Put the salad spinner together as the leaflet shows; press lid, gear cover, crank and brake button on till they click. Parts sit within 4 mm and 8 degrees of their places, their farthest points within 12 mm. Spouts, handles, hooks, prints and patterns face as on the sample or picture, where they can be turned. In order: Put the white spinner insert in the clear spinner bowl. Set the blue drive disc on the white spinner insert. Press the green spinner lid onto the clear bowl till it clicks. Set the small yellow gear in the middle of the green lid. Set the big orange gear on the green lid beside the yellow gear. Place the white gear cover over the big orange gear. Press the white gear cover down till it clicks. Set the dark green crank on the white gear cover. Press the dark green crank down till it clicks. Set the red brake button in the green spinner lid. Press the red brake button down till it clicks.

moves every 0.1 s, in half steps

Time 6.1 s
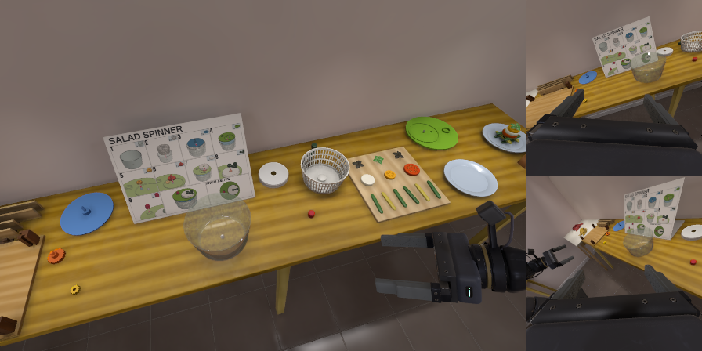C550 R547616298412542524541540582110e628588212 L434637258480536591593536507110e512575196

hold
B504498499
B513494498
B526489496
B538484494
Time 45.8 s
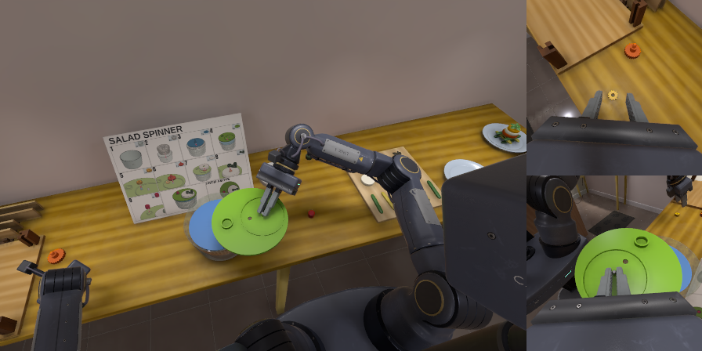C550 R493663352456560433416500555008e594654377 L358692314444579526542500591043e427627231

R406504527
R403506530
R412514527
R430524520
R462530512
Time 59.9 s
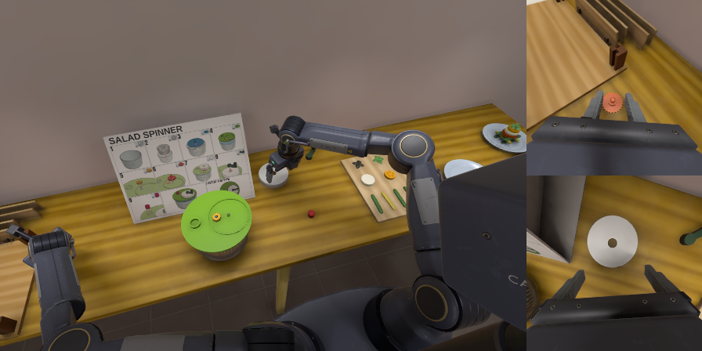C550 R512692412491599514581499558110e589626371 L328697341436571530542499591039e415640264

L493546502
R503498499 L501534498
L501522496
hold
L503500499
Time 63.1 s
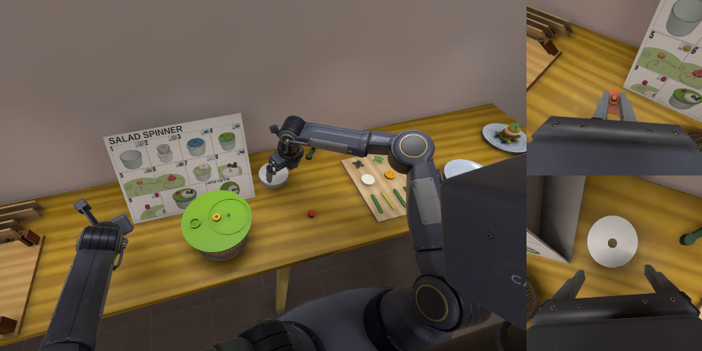C550 R512692412491599514581499558110e589626371 L390672348460571558582500557018e430613240

L613482510501522498500
L611482509500520500500e521476488
L611482509502520501500
L611482509502520501500
L611482509501520498500
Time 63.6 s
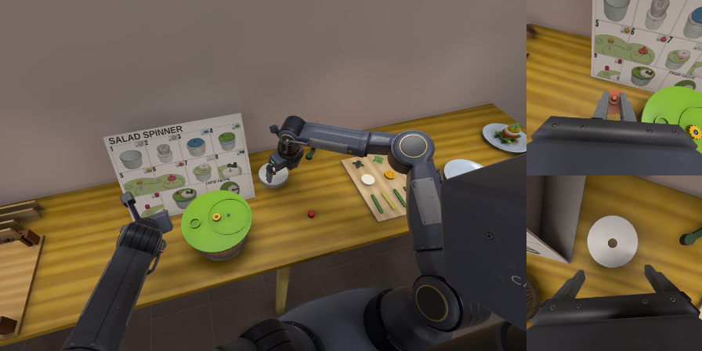C550 R512692412491599514581499558110e589626371 L420668351471570565591500540018e437605237

L614482508499522497500
L610482506500522500500
L607482508500520500500
L601484507500518500500
L589484505500516500500
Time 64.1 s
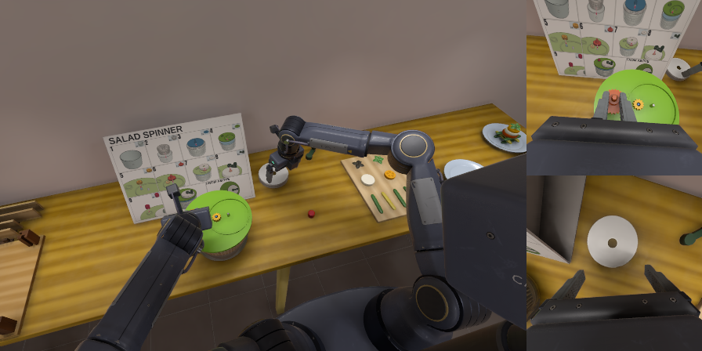C550 R512692412491599514581499558110e589626371 L446664353483571568597500525018e441600239

L566488504500514500500
L542492502501508498500
L519496500501504498500
hold
hold
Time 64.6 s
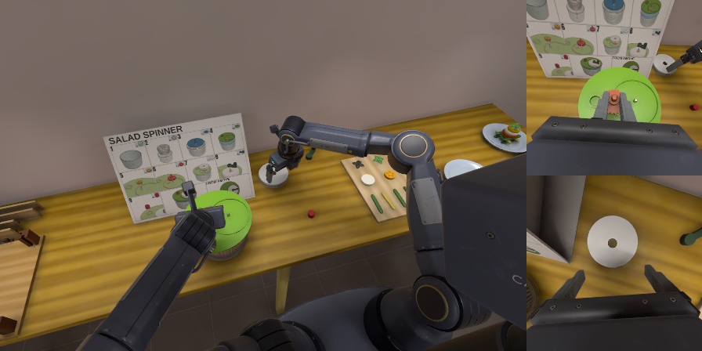C550 R512692412491599514581500558110e589626371 L456662354488571570598499518018e441600241

hold
hold
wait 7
R501508498 L514502503502502501500
R500520500 L528504510502506501500
R501538503499500502500 L550506521499512502500
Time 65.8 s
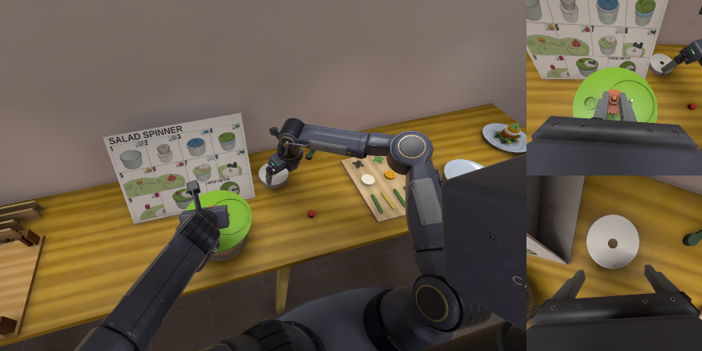C550 R512695412490599514581500558110e589627372 L460663356490570570599499515018e441598243

R499548502 L564510529499516502500
R499550502 L555522523500512500500
R500544500 L532530511501506498500
R498532506502502501500 L516530503
R494520511 L504526499500502500500
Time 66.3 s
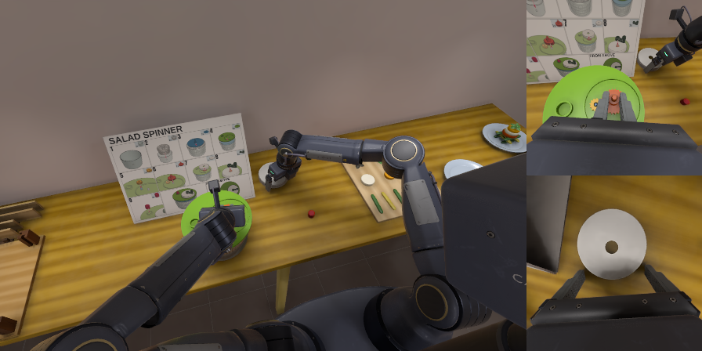C550 R511707413490598514582500557110e588633373 L469670361495570571600500507018e446591255

R492508512 L501522498
R492502512 L501518496
L501510496e495502509
hold
hold
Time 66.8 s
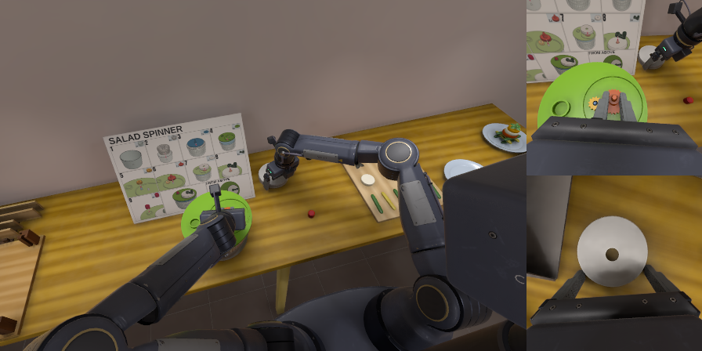C550 R510708415490598514582500557110e585635374 L469673361496570571600500506018e444591258

R500498500
hold
R501498498500500500493 L501502496498500499527
hold
hold
